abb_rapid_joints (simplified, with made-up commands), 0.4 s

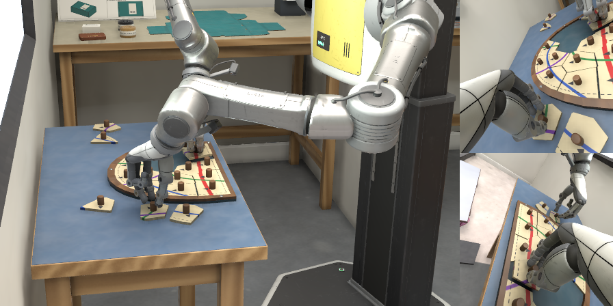R joints 108 38 -116 114 -133 25 -103, 503 10 42, 0 0 -100, 59 81 0, 6, tips 17 39 134, 26 61 136, 7 62 135, -11 45 64. L joints 52 52 -46 90 91 -64 -33, 694 229 35, 0 0 -100, -34 94 0, 18, tips 16 -34 134, 26 -68 136, 7 -69 135, -11 -44 71. Torso joints 661. Base. Camera 1172 1552 679, -41 -84 -36, -90 44 1
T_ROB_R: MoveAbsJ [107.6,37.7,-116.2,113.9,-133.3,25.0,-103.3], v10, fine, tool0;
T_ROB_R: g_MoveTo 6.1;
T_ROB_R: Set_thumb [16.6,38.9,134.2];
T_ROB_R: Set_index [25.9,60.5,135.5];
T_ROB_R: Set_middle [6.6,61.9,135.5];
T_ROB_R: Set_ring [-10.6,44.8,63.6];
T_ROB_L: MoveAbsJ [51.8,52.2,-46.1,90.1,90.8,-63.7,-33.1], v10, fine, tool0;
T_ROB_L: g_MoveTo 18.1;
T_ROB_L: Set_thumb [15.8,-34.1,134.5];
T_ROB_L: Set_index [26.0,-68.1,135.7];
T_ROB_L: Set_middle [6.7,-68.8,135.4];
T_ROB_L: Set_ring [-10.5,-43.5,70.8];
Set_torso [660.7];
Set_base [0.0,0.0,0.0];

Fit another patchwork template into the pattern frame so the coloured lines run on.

T_ROB_R: MoveAbsJ [105.8,37.1,-115.6,113.8,-135.6,26.2,-102.0], v30, fine, tool0;
T_ROB_R: g_MoveTo 0.0;
T_ROB_R: Set_thumb [15.7,44.0,132.7];
T_ROB_R: Set_index [25.5,57.8,134.6];
T_ROB_R: Set_middle [6.5,59.8,135.0];
T_ROB_R: Set_ring [-10.6,44.8,64.4];
T_ROB_L: MoveAbsJ [51.1,51.6,-46.3,89.5,90.3,-63.0,-33.8], v30, fine, tool0;
T_ROB_L: g_MoveTo 5.6;
T_ROB_L: Set_thumb [16.7,-39.7,134.0];
T_ROB_L: Set_index [26.0,-61.0,135.7];
T_ROB_L: Set_middle [6.8,-62.5,135.4];
T_ROB_L: Set_ring [-10.5,-43.9,70.0];
